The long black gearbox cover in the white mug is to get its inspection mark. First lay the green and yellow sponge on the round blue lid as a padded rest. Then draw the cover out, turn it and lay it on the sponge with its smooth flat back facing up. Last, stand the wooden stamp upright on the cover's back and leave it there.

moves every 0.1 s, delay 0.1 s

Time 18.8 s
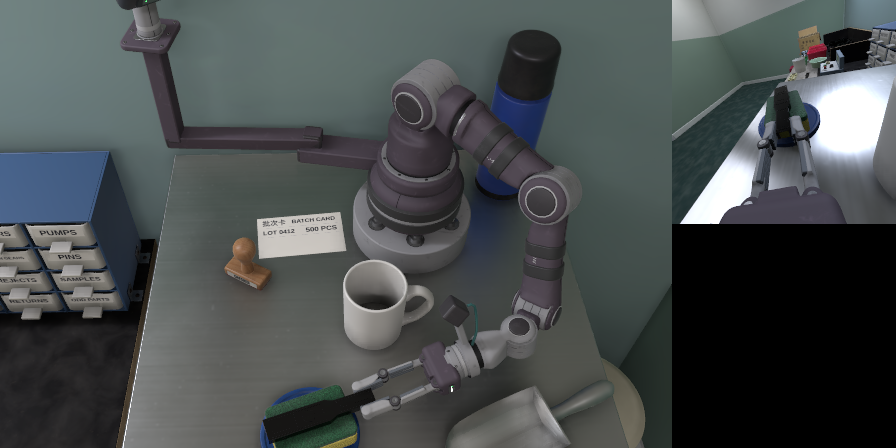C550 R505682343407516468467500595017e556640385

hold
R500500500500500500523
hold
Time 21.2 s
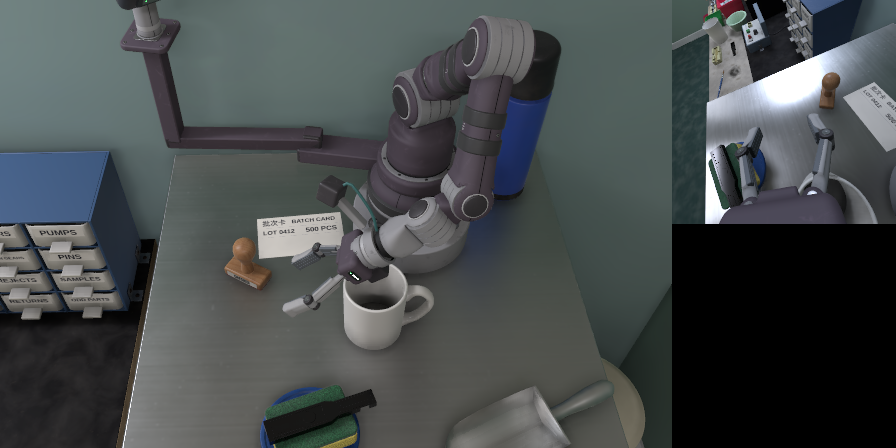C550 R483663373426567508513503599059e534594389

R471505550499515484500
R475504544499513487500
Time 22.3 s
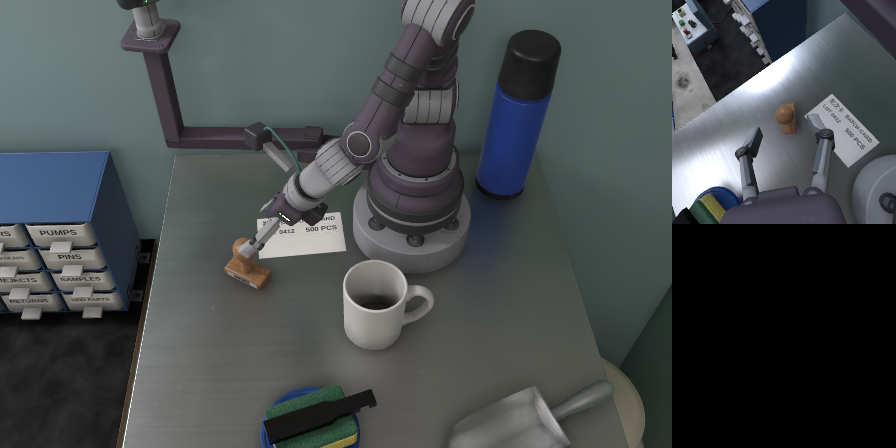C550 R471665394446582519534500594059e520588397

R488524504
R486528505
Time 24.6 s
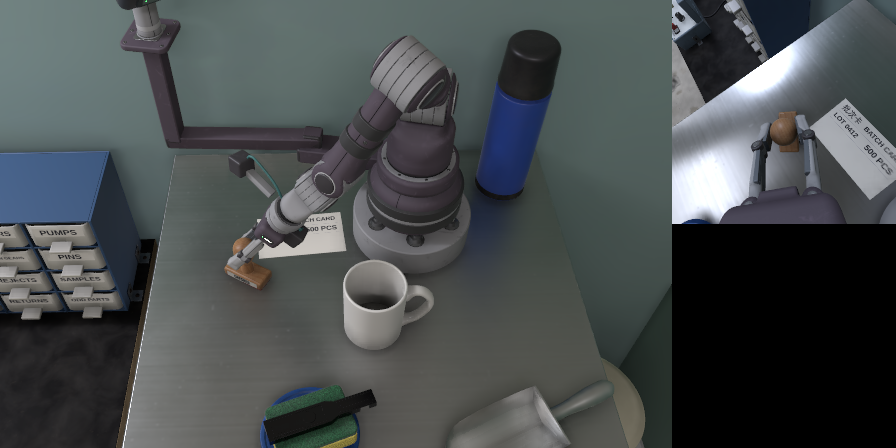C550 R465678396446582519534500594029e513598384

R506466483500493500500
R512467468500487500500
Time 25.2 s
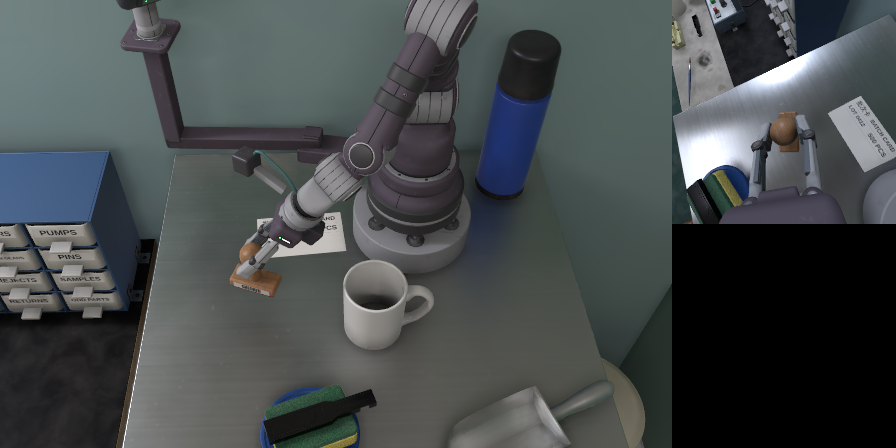C550 R470664380443582507512500599029e520589394

R522486442500475500500
R523487442499475500500
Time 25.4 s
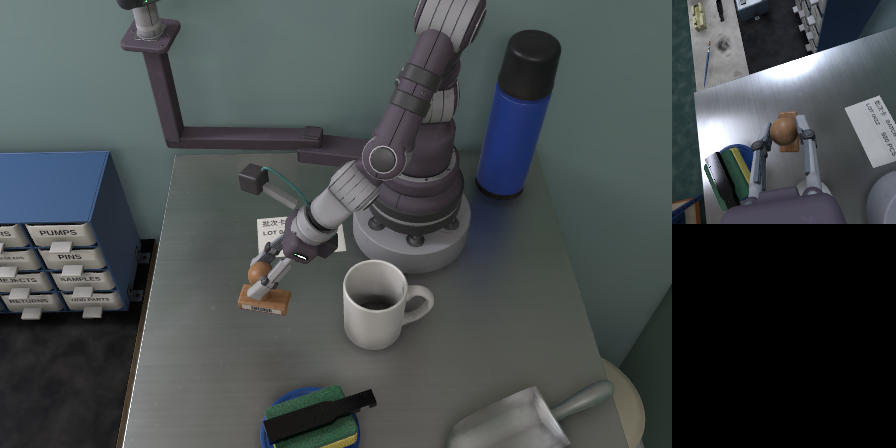C550 R474661371442582499498499600029e523588395

R523489443499475500500
R523490443499476500500
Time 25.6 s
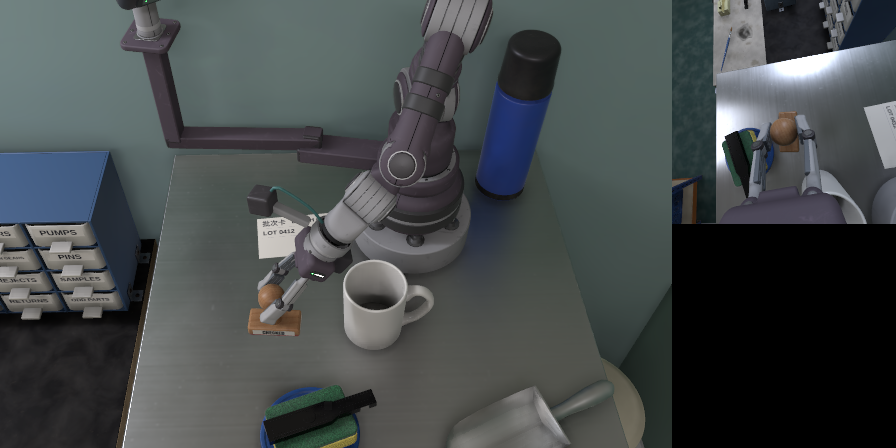C550 R478659361443582491484500599029e524589394

R522493446500477500500
R520497451500479500500
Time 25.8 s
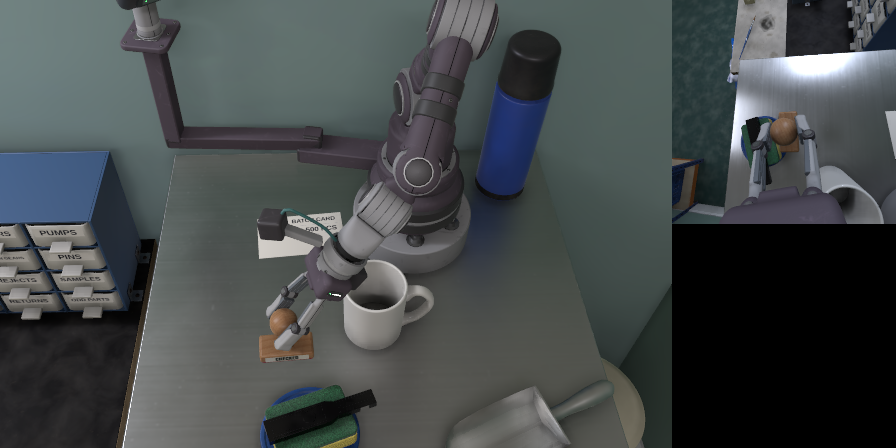C550 R482658351445582483470500595029e525590393

R517503459500482500500
R513507469500486500500
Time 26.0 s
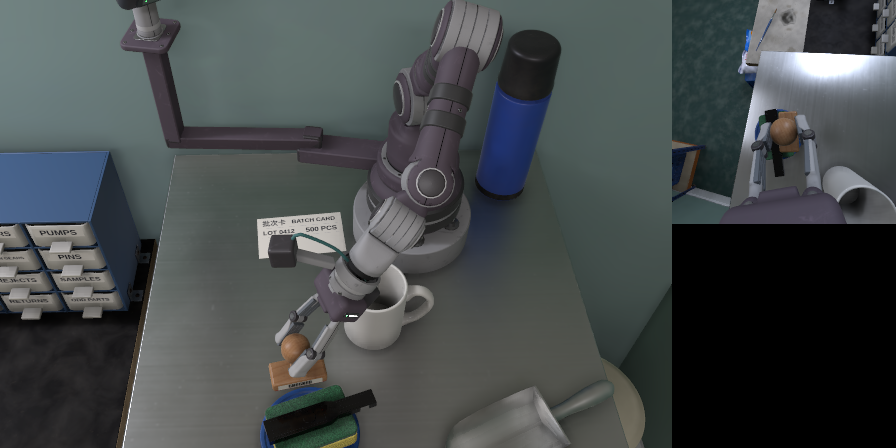C550 R485657343447582477459499591029e526591390

R508507480
R504505491499496499500
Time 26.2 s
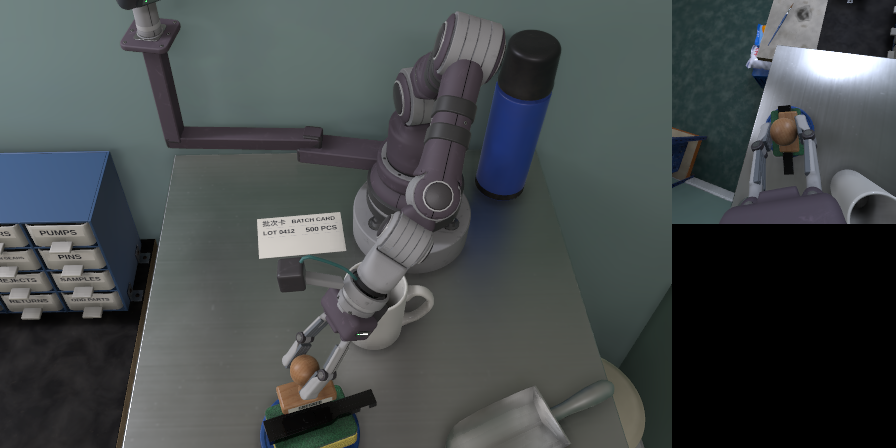C550 R487658338449582473452499588029e527593388

R501502497
hold
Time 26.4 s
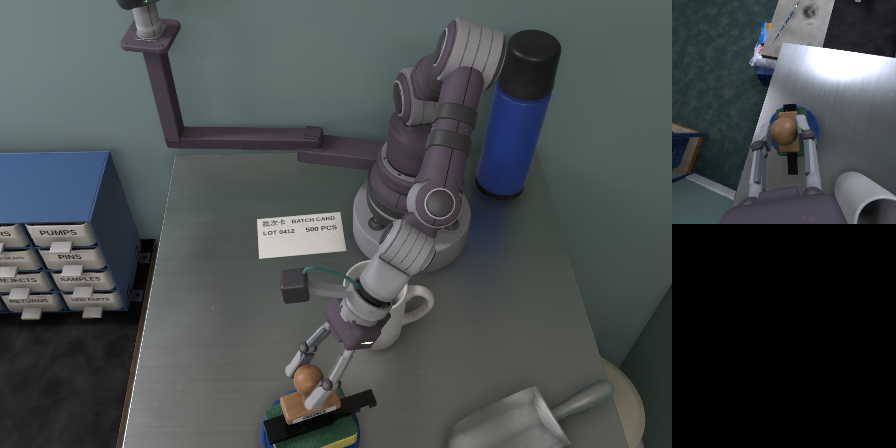C550 R488659337450582472450500587029e527594387

R500500500500500500500
hold
R500504500
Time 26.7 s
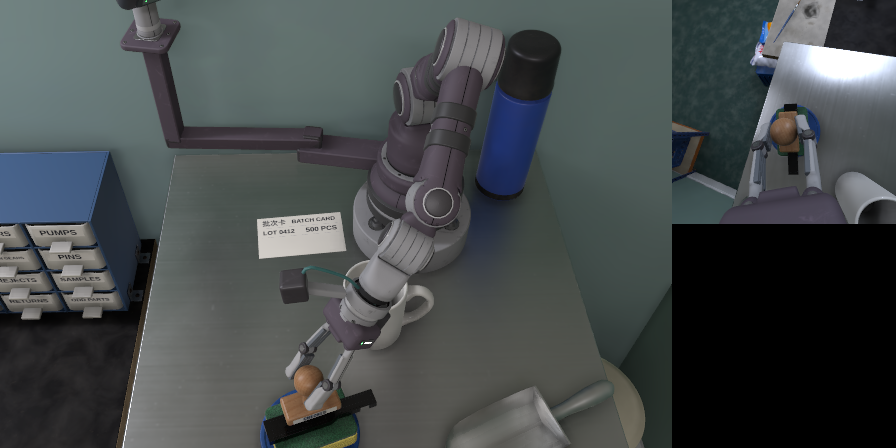C550 R488659337451582471450500587029e527594387

R499512501
R499517501
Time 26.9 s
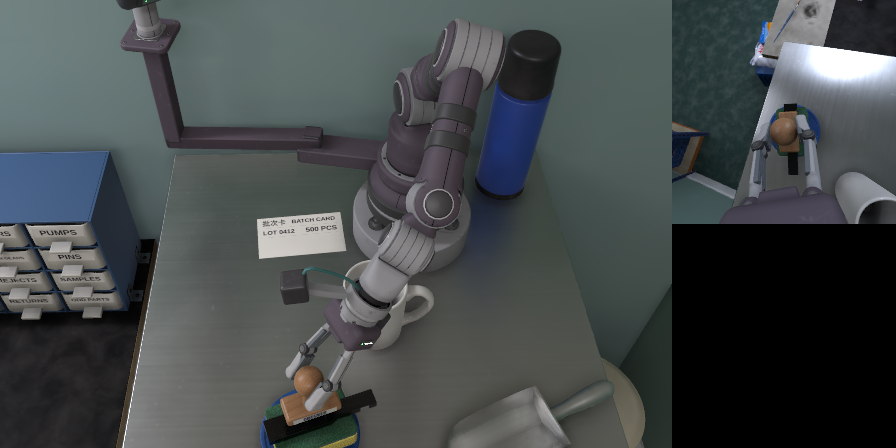C550 R488660337450582471450500587029e527594387

R500517501
R500512500
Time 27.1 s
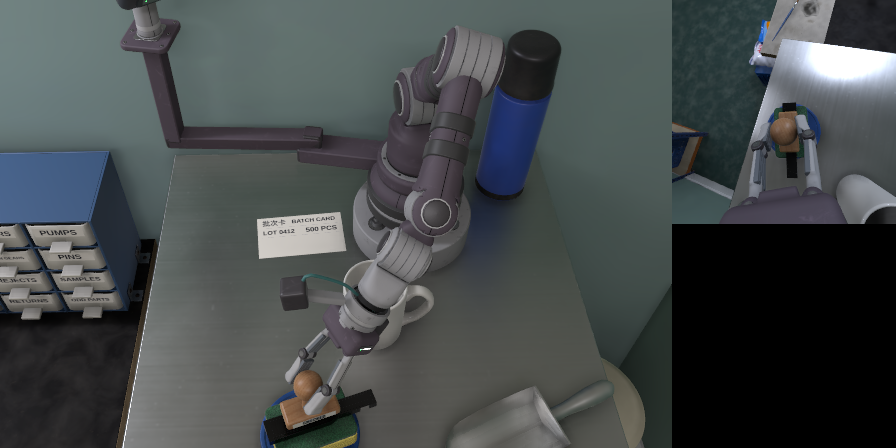C550 R488663337450582471450500587029e527595385

R500507500
hold
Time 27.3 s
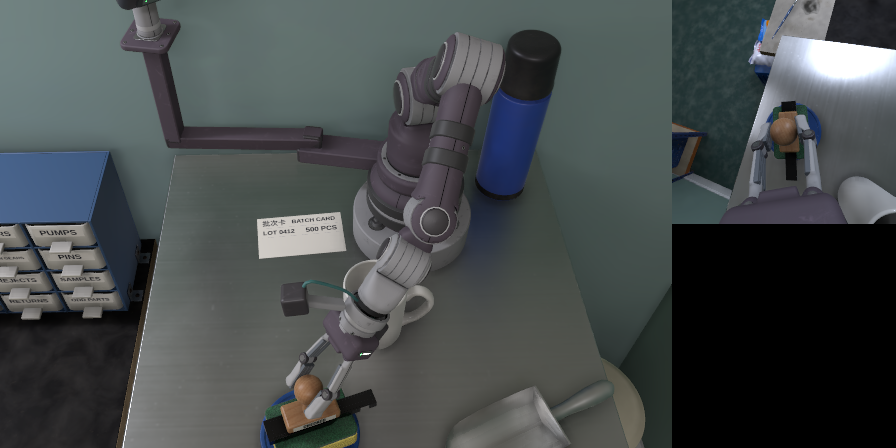C550 R488665337450582471450500587029e527596384

hold
hold
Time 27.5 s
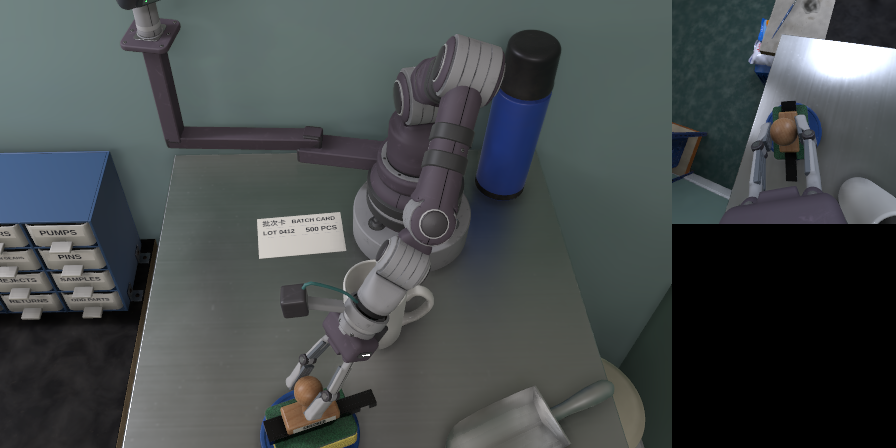C550 R488665337450582471450500587029e527597384

R500500500500500500527
hold
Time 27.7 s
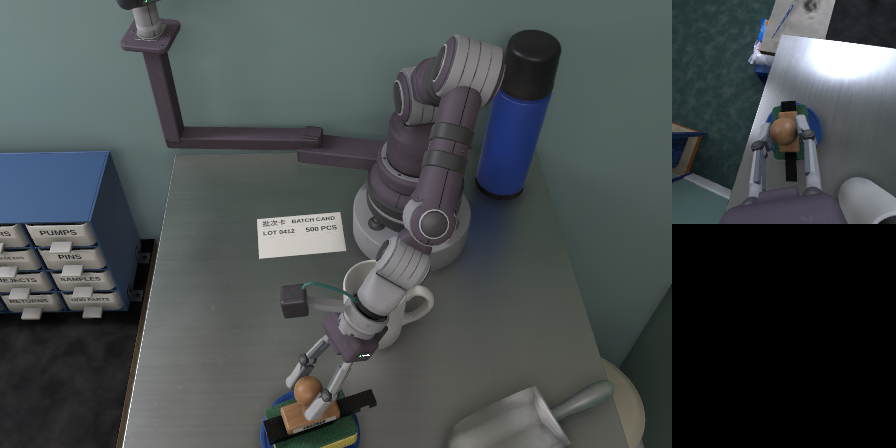C550 R488665337450582471450500587029e527597384

hold
hold
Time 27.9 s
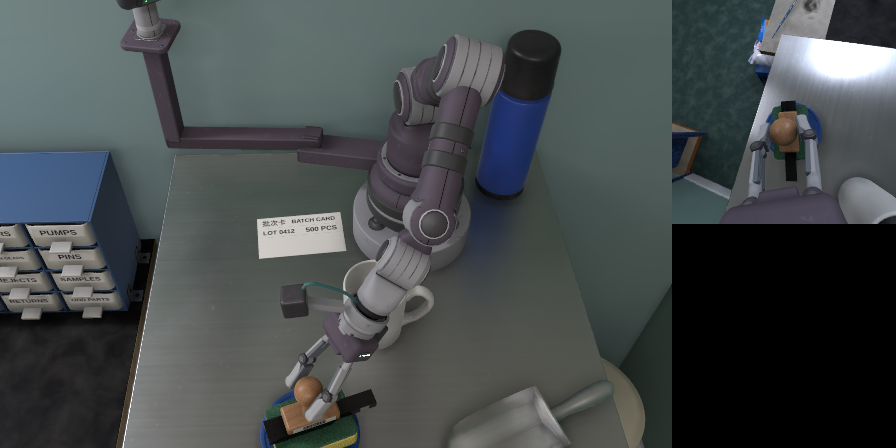C550 R488665337450582471450500587035e527597384

hold
hold
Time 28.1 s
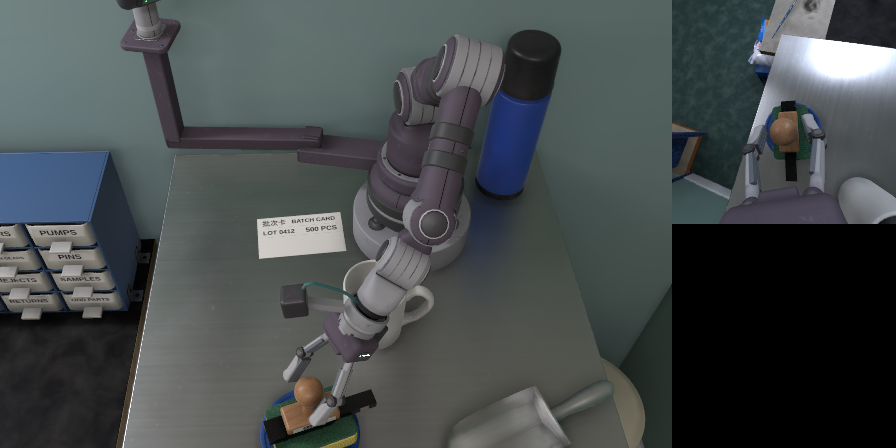C550 R488665337450582471450500587051e527597384

hold
hold
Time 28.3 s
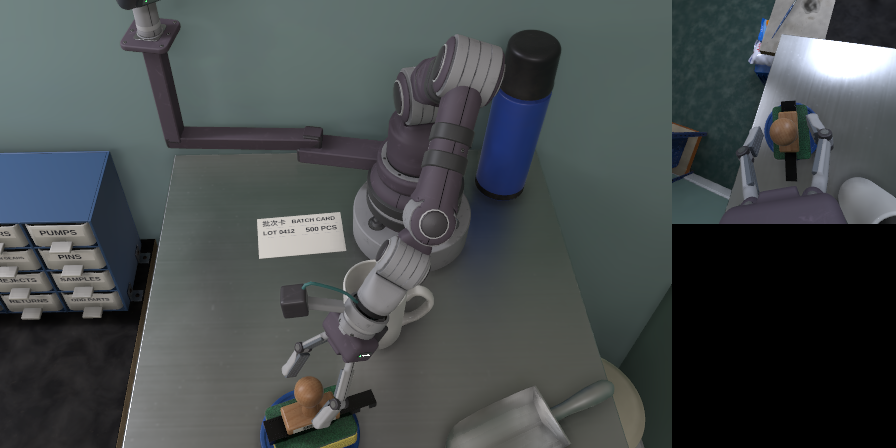C550 R488665337450582471450500587056e527597384

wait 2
R504488502500500500536
R507475504
R510463506
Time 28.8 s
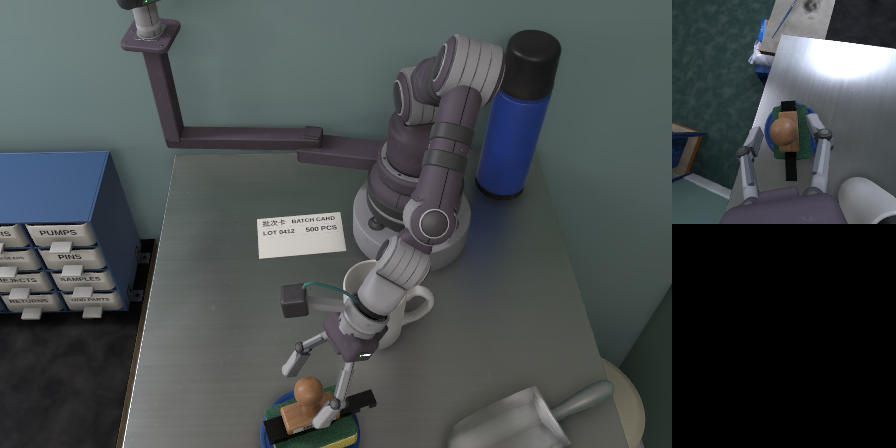C550 R488665337450582471450500587056e527596384

R511457507
R511458507
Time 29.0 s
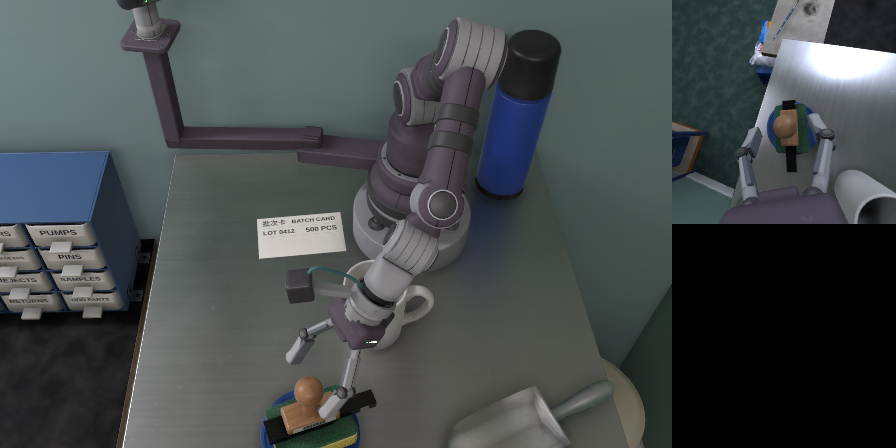C550 R490659338450582471450500587063e528593388

R510463506
R507476504
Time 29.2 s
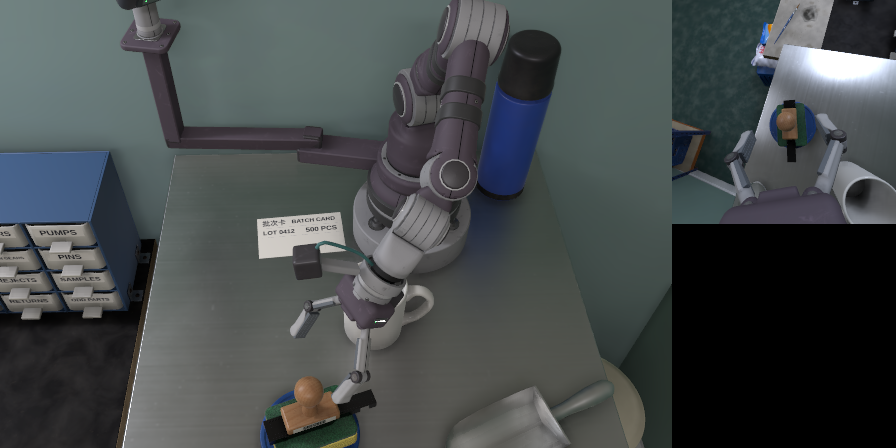C550 R492651339450582471450500587079e528590392

hold
hold
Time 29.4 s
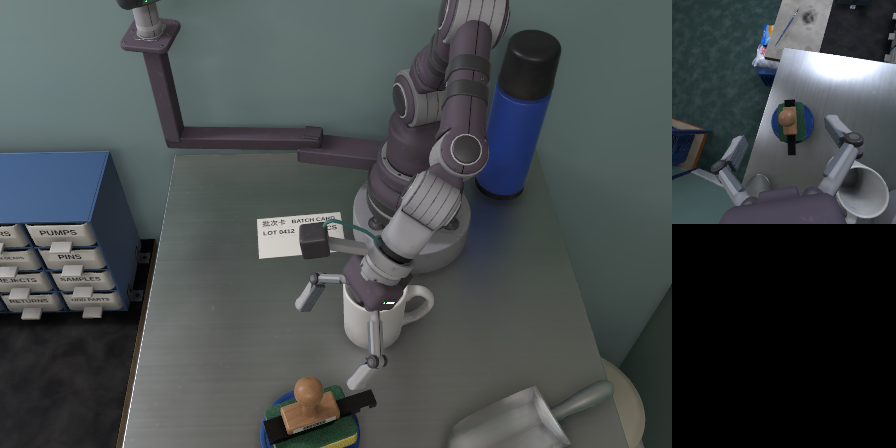C550 R493646340451582471450500587092e528589395

R500499500
hold
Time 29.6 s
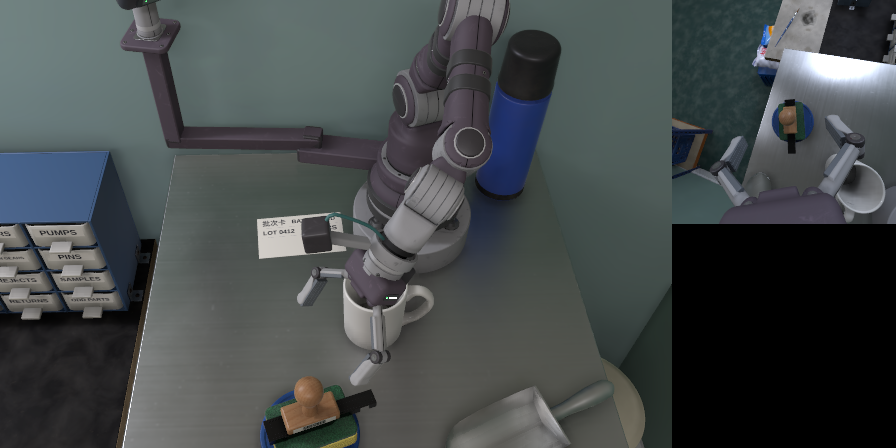C550 R493645340450582471450500587092e528588396

hold
hold
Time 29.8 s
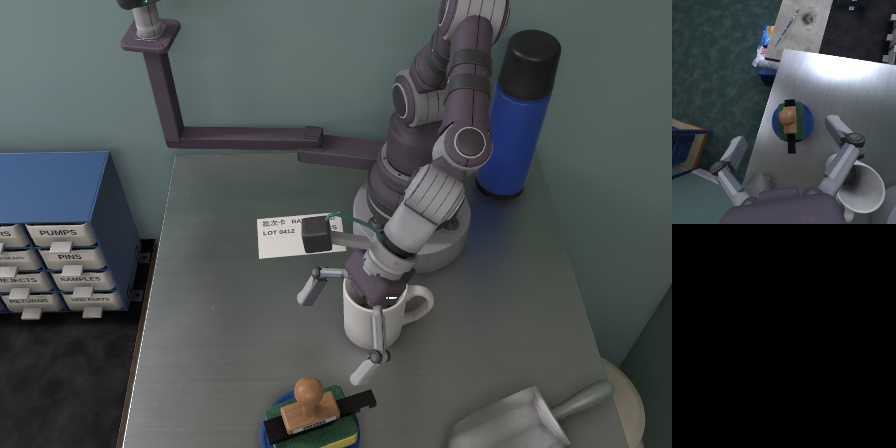C550 R493645340450582471450500587092e528588396

hold
hold
